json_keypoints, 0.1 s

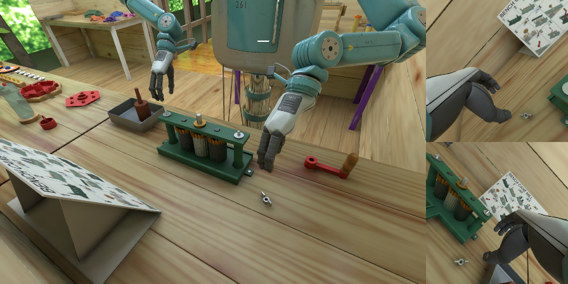R 426 -188 155, 14 2 -99, 98 17 14, 55, tips 15 12 125, 22 82 125, 4 82 125. L 570 239 161, 13 -1 -99, -99 7 -13, 54, tips 15 -12 124, 21 -81 125, 4 -81 125. Base. Camera 905 312 484, -64 -42 -64, -51 86 -7
{"right": {"points": [409.9, -190.6, 273.8, 389.8, -194.1, 149.8, 462.9, -181.7, 160.1], "thumb": [14.8, 11.9, 124.5], "index": [21.5, 81.9, 125.4], "middle": [4.3, 81.7, 125.4]}, "left": {"points": [554.2, 239.4, 280.2, 532.8, 241.1, 156.4, 606.3, 235.9, 165.9], "thumb": [15.1, -12.0, 124.4], "index": [21.3, -81.2, 125.5], "middle": [4.1, -81.3, 125.2]}, "base": [0.0, 0.0, 0.000]}

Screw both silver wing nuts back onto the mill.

{"right": {"points": [401.7, -198.3, 230.2, 381.3, -201.6, 106.2, 454.5, -189.1, 116.4], "thumb": [14.8, 11.8, 124.5], "middle": [4.3, 81.6, 125.4]}, "left": {"points": [564.0, 257.3, 235.2, 544.1, 258.3, 111.2, 617.3, 252.8, 121.6], "thumb": [15.4, -11.4, 124.4], "index": [20.8, -81.2, 125.5], "middle": [4.1, -81.9, 125.2]}, "base": [0.0, 0.1, 0.000]}
